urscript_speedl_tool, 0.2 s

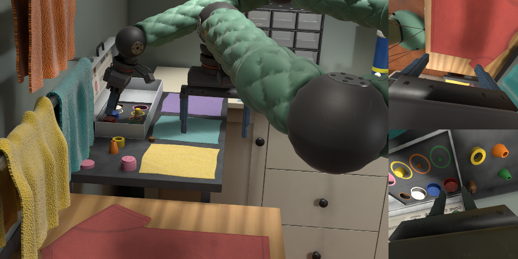R -216 623 1732, -28 96 3, -12 0 -99, 37. L 59 456 1170, 0 100 0, -99 0 10, 110. Base. Camera 708, 2 37 93, 100 -4 0

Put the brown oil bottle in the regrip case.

speedl(in_tool([0.002, 0.079, 0.003, 0.13, -0.26, 0.36]), a=5) # right
rq_move(176) # right
speedl(in_tool([0.001, -0.001, 0.000, 0.00, 0.00, 0.00]), a=5) # left
rq_move(0) # left
set_base([0.000, 0.000, 0.00])
